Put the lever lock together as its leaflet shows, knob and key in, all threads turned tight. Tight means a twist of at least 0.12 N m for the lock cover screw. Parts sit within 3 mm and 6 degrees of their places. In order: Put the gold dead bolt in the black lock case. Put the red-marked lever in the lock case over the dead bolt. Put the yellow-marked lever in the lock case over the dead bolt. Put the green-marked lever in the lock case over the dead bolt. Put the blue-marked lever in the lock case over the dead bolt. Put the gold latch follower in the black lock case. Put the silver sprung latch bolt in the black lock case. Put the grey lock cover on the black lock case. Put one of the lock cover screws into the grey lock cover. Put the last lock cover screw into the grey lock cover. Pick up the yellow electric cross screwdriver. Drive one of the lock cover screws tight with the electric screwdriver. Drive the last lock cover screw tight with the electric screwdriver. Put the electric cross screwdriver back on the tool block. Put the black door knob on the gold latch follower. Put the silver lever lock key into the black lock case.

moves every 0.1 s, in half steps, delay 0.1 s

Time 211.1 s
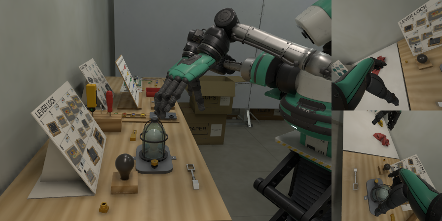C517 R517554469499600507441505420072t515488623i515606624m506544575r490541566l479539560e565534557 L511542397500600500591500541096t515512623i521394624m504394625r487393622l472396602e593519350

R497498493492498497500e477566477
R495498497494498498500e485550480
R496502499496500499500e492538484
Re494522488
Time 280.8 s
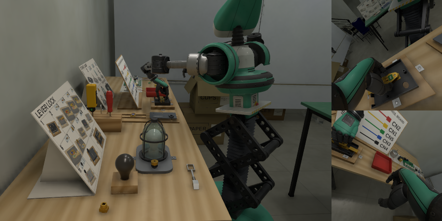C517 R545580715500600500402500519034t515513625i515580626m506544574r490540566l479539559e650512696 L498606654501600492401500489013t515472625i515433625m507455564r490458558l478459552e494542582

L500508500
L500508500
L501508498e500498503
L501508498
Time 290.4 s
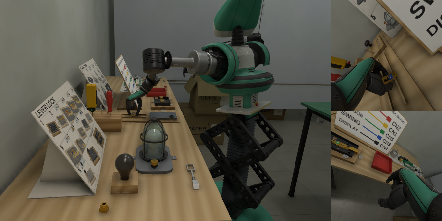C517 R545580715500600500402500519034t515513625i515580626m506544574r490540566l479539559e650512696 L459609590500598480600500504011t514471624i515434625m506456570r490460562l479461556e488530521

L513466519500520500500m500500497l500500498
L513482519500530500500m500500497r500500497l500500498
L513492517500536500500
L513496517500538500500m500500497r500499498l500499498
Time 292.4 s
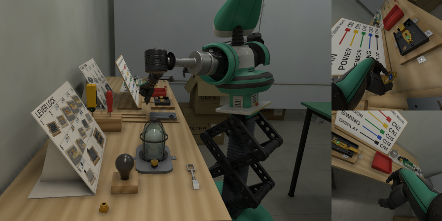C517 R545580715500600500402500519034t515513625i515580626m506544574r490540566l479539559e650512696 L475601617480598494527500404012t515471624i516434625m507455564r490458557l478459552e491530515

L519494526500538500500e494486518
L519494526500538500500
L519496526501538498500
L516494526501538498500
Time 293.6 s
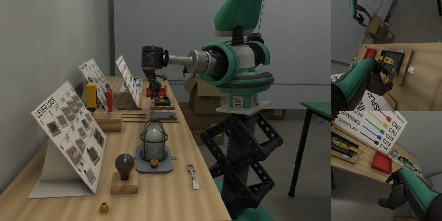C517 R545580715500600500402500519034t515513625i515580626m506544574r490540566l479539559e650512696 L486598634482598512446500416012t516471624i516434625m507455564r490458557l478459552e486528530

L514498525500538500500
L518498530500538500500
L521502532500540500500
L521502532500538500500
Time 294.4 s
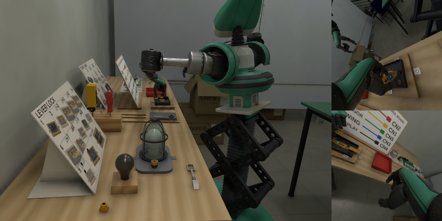C517 R545580715500600500402500519034t515513625i515580626m506544574r490540566l479539559e650512696 L494599647491598519409500459012t516471624i516434625m507455564r490458557l478459552e484534551

L514504522500538500500
L512504521500538500500
L512506518500536500500
L510512517500530500500
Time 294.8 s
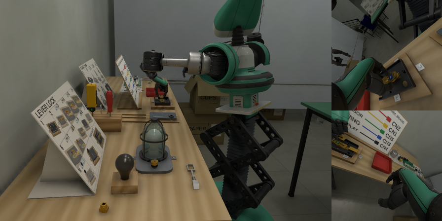C517 R545580715500600500402500519034t515513625i515580626m506544574r490540566l479539559e650512696 L496601651496598520401500483012t515472625i516435625m507455564r490458557l478459552e486536559

L510522517
L508524513
L504512505
hold
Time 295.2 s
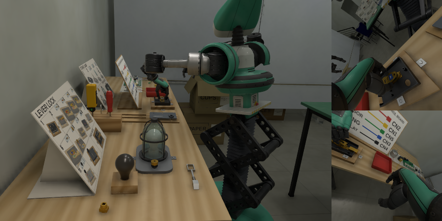C517 R545580716500600500402500519034t515513625i515580626m506544574r490540566l479539559e650512696 L498605655499598521400500492012t515472625i516435625m507455564r490458557l478459552e488539567

hold
hold
L502502501500494503500
L502506501501488506500e495490489
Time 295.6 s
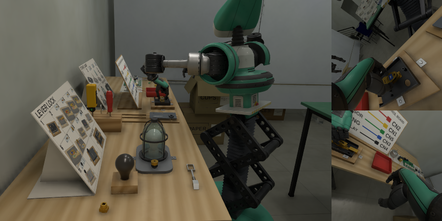C517 R545580715500600500402500519034t515513625i515580626m506544574r490540566l479539559e650512696 L498605655498598521400500492012t515472625i516435625m507455564r490458557l478459552e488539567

L500504500502490504500
hold
hold
hold
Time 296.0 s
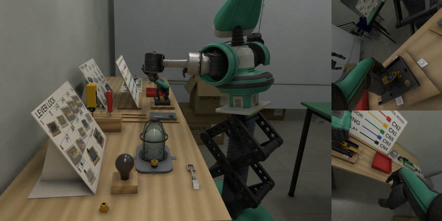C517 R545580716500600500402500519034t515513625i515580626m506544574r490540566l479539559e650512696 L498605655495598521401498486012t515472625i516435625m507455564r490458557l478459552e487538565

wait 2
L500502500501500498500
L500506500
L500508500
L500510500
L501510498
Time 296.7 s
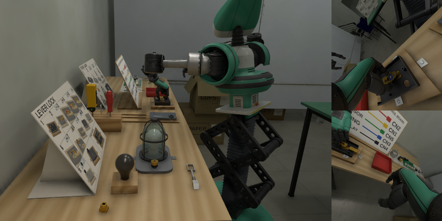C517 R545580715500600500402500519034t515513625i515580626m506544574r490540566l479539559e650512696 L498607655496597522401499486012t515472625i516435625m507455564r490458557l478459552e487539565

L501506498
hold
L500500500
hold
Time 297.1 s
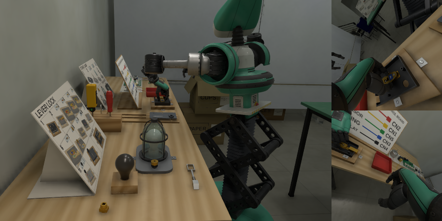C517 R545580715500600500402500519034t515513625i515580626m506544574r490540566l479539559e650512696 L498608655495597522401498486012t515472625i516435625m507455564r490458557l478459552e487540565

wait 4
Lt501495499i500504499
Lt500499500i500501500
Lt500501500i500499500
Lt500502500i500499500
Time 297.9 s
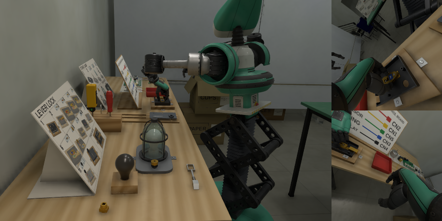C517 R545580715500600500402500519034t515513625i515580626m506544574r490540566l479539559e650512696 L498608655496597522401498486013t515472625i515434625m507455564r490458557l478459552e487540565

Lt500502500i500498500
Lt500503500i500498500
Lt500502500i500498500
Lt500503500m500501503r500500502l500501502
R505500506500504500500 L500490500t500501500m500500506r500503503l501502503
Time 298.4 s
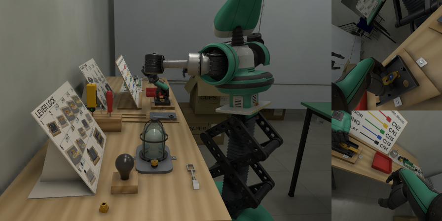C517 R545580715500600500402500519034t515513625i515580626m506544574r490540566l479539559e650512696 L498608655496597522401498486017t515476625i515432625m507455564r490458557l478459552e487540565

R523500523500516500500 L500466500i500499500m500500506r500501506l501502503
R540500541500528500500 L500440500m500500506l501502503
R550500550500536500500 L500422500m500500502l501501503
R552502554500538500500 L500418500m500500502r500500502l500500502e498464496
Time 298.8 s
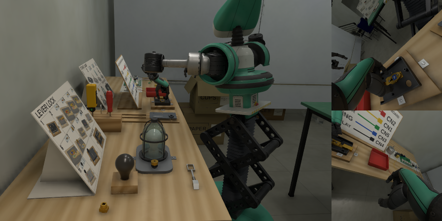C517 R549580720500600500404500530034t515513625i515580626m506544574r490540566l479539559e654513695 L498601655496597522401498486019t515477625i515430625m507456571r490460563l479461556e487537564

R549502555500538500500 L500426500m500500502r500500502l500500502e500462497
R548502554500536500500 L500444500
R546500553501534498500 L500470500r500500501
R539500542501530498500 Ll500499501
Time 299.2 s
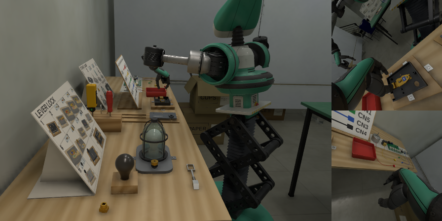C517 R561580734499600500418499557034t515513625i515580626m506544574r490540566l479539559e662518693 L498585655495597522401498486019t515477625i515430625m507456574r490459565l479462558e486530563

R521500522
R507500507
hold
hold
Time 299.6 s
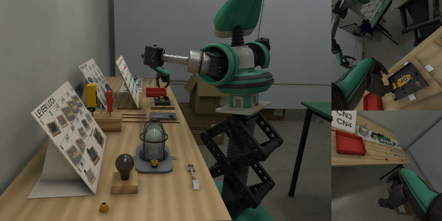C517 R565580738500600500424499565034t515513625i515580626m506544574r490540566l479539559e663519693 L498585655495597522401498486019t515477625i515430625m507456574r490460566l478461559e486530563

B499501502
B494507513
B487517529
B479527545
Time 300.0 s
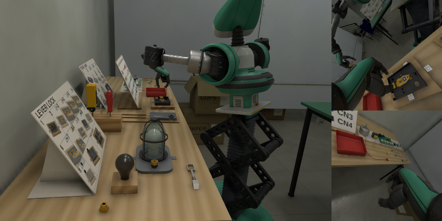C517 R563581737500600500423500564034t515513625i515580626m506544574r490540566l479539559e661519692 L497585653495598521401498485019t515477625i515430625m507456574r490460566l478461559e487530560

B474532556
L498496489 B471534561
R502498497500502500500 B473533559
B477528550
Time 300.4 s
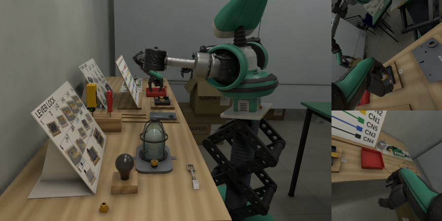C517 R535580707500600501413500550034t515513625i515580626m506544574r490540566l479539559e638519680 L485585612492597521405499468019t515477625i515430625m507456574r490460566l478461559e493530516

B484519535
B493510517
hold
hold
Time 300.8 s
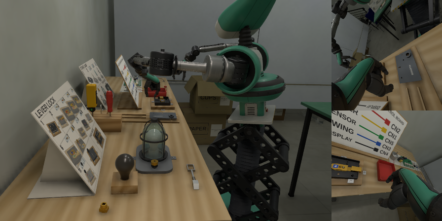C517 R525579692500600501410499543034t515513625i515580626m506544574r490540566l479539559e631519676 L483585593490597521408499460019t515477625i515430625m507456574r490460566l478461559e497530503

R499502504
hold
hold
hold
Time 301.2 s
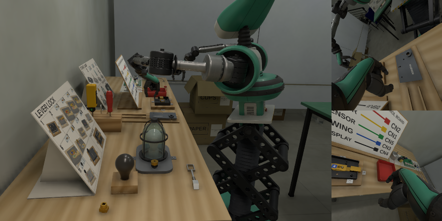C517 R524580693500600500410500543034t515513625i515580626m506544574r490540566l479539559e631519676 L483585594490597520408498460019t515477625i515430625m507456574r490460566l478461559e497530503

hold
L482492477500490500500t501499500i500501500
L463482452501480498500t501495499i500503500
L446474427501474496500t500499500i499501500
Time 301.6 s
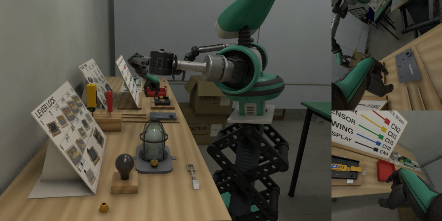C517 R524580693500600500410500543034t515513625i515580626m506544574r490540566l479539559e631519676 L482585593489598519409498458018t515476625i515430625m507456574r490460566l478461559e497530501

L439472417501470496500e510488434
L435470412501468496500i500499500e516486430
L438472411501466496500t500501500e518490434
L450478412500468497500
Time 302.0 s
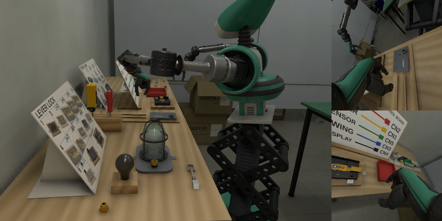C517 R524580693500600500410500543034t515513625i515580626m506544574r490540566l479539559e631519676 L468578573488598518422502437017t515475625i515431625m507456574r490460566l478461559e500528483

L464484413500470497500
L478492410501468496500
L486496409501462496500
L493498404501460496500
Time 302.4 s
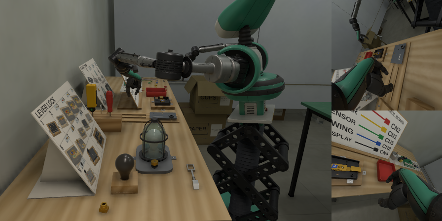C517 R524580693500600500410500543034t515513625i515580626m506544574r490540566l479539559e631518676 L461575554487598515440504420017t515476624i515431625m507456574r490460566l478461559e508529467

L494498398501462496500
L494498395499462494500
L494500395499462494500
L492500394501462496500
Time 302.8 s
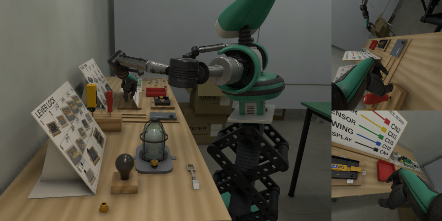C517 R524580693500600500410500543034t515513625i515580626m506544574r490540566l479539559e631518676 L459575532486598512466506406017t515476624i515431625m507456574r490460566l478461559e521532451

L492500394501460496500
L493500397499460494500
L493500397499462494500
L494500395501462496500e558518467
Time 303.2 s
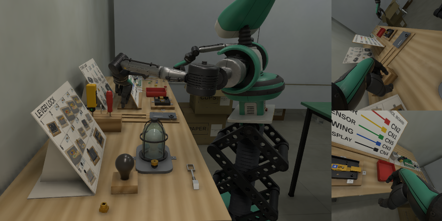C517 R524580693500600500410500543034t515513625i515580626m506544574r490540566l479539559e631518676 L458575510486599508495508400017t515476624i515431625m507456574r490460566l478461559e534534441

Re500512503 L492498394501462496500e554522472
L491500395499462494500e550520479
L490496397501460496500e544512483
L495502393499460494500e542512486
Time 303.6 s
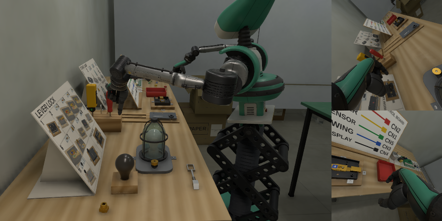C517 R524580693500600500410500543034t515513625i515580626m506544574r490540566l479539559e631520676 L457575490487599506520508402017t515476624i515431625m507456574r490460566l478461559e543537437

L494498395501462496500
L491500395501462496500
L491500395499460494500
L491498395499460494500
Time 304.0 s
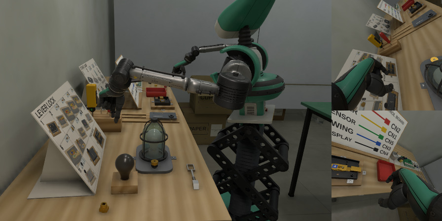C517 R524580693500600500410500543034t515513625i515580626m506544574r490540566l479539559e631520676 L455575464490599503551508414017t515476624i515431625m507456574r490460566l478461559e552539434

L492500394498462496500
L492500394500462497500
L493500397501460496500e507504497
L496502406499460494500e503504500
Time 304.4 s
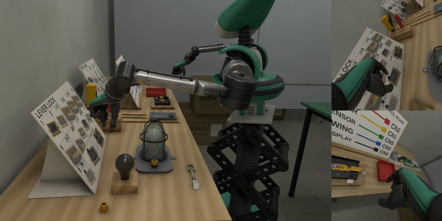C517 R524580693500600500410500543034t515513625i515580626m506544574r490540566l479539559e631520676 L454575441493600502573506432017t515476624i515431625m507456574r490460566l478461559e555539434

L499508416498462496500
L513522413500468497500
L526538408500472497500
L538554409500472497500
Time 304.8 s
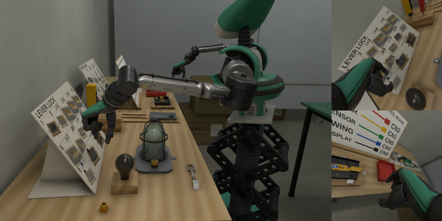C517 R524580693500600500410500543034t515513625i515580626m506544574r490540566l479539559e631520676 L455578425496600501587504451017t515476624i515431625m507456574r490460566l478461559e556540433

L543562415500472497500
L545564419500472497500
L546562422500472497500
L540560430500474497500
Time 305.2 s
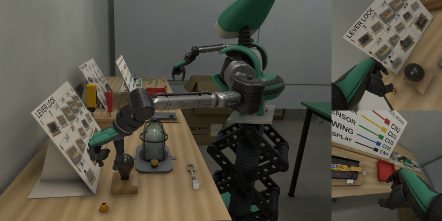C517 R524580693500600500410500543034t515513625i515580626m506544574r490540566l479539559e631520676 L465592404499600501596502473017t515476624i515431625m507456574r490460566l478461559e563542432

L532556444500478497500
L520550465498488499500
L510540483
L502522494
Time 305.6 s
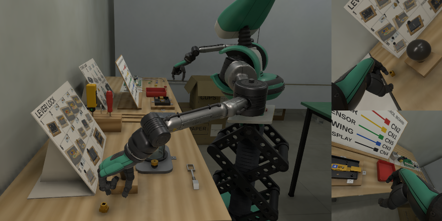C517 R524580693500600500410500543034t515513625i515580626m506544574r490540566l479539559e631520676 L471604394500600501599500485017t515476624i515431625m507456574r490460566l478461559e564544433

hold
hold
hold
hold
hold
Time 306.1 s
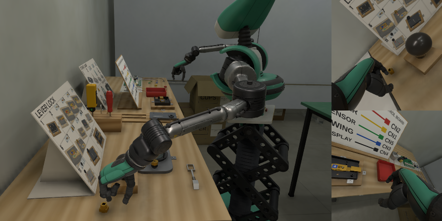C517 R524580693500600500410500543034t515513625i515580626m506544574r490540566l479539559e631520676 L471605393500600500599500485017t515476624i515431625m507456574r490460566l478461559e563544433

L501500498
hold
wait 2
L500514500500498500500
L500528500500496500500
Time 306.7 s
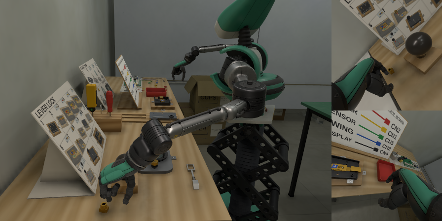C517 R524580693500600500410500543034t515513625i515580626m506544574r490540566l479539559e631520676 L471605393500600500599500485017t515476624i515431625m507456574r490460566l478461559e563545433

L500528500
L500522500
L500512500
L502504501
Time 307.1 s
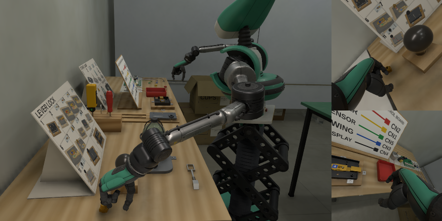C517 R524580693500600500410500543034t515513625i515580626m506544574r490540566l479539559e631520676 L471611393500600500599500487017t515476624i515431625m507456574r490460566l478461559e563546433

hold
hold
L501480498
L500460500
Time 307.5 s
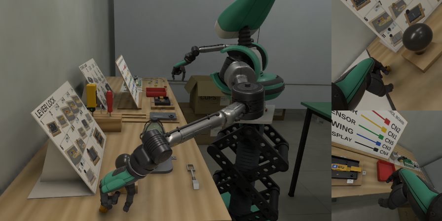C517 R524580693500600500410500543034t515513625i515580626m506544574r490540566l479539559e631520676 L471611393500600500599500487017t515476624i515431625m507456574r490460566l478461559e563546433

L500456500
L500464500e504494498
Re498494499 L500480500e500502500
hold
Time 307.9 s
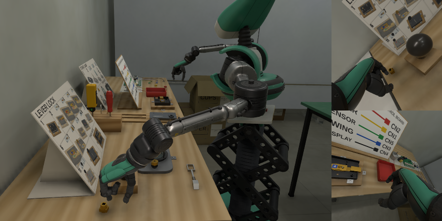C517 R524580693500600500410500543034t515513625i515580626m506544574r490540566l479539559e631520676 L472604393500600500599500487017t515476624i515431625m507456574r490460566l478461559e564544433

hold
hold
L477504508
L456510517
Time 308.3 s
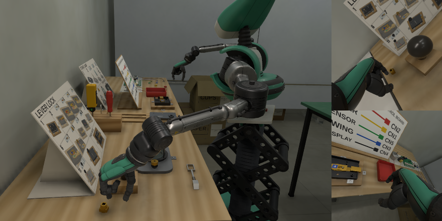C517 R524580693500600500410500543034t515513625i515580626m506544574r490540566l479539559e631519676 L472603393500600500599500487017t515476624i515431625m507456574r490460566l478461559e564544433

L452522520
L461530514498502499500
L477532508
L492530504
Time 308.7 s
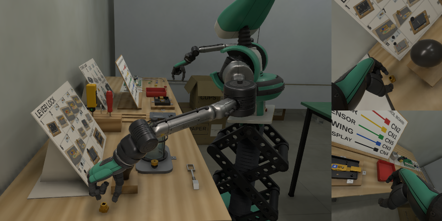C517 R524580693500600500410500543034t515513625i515580626m506544574r490540566l479539559e631519676 L462608397500600500599500486017t515476624i515431625m507456574r490460566l478461559e554544434

L502520501
hold
L501500498
hold
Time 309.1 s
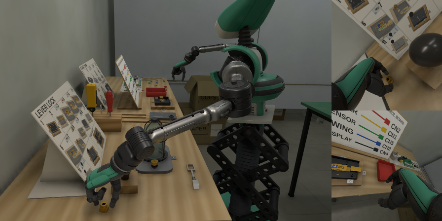C517 R524580693500600500410500543034t515513625i515580626m506544574r490540566l479539559e631519676 L462612397500600500599500486017t515476624i515431625m507456574r490460566l478461559e554545434

Lt500497500i500502500
Lt500494500i500504500
hold
Lt500495500i500504500
Lt500496500i500504500
